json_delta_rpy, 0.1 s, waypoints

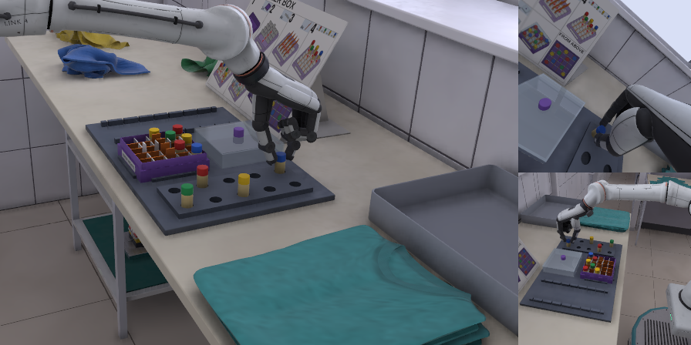R 765 -64 923, 4 0 -100, 100 1 4, 6, tips 21 46 177, 23 84 179, 9 62 104, -14 57 92, -30 56 84. Base. Camera 138 -1096 1460, 44 79 -43, 88 -47 5

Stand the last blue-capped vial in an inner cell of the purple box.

{"arm": {"position": {"x": 0.2, "y": 0.3, "z": 9.6}, "grip": 0.00, "thumb": {"thumb_x": 0.1, "thumb_y": 3.4, "thumb_z": -1.0}, "index": {"index_x": 0.5, "index_y": -3.1, "index_z": -0.9}, "middle": {"middle_x": 0.0, "middle_y": -0.2, "middle_z": -6.1}, "ring": {"ring_x": 0.0, "ring_y": 1.3, "ring_z": -5.9}, "little": {"little_x": -0.1, "little_y": 1.4, "little_z": -4.6}}, "base": {"forward": 0.1, "left": 0.2, "turn_left": 0.0}}
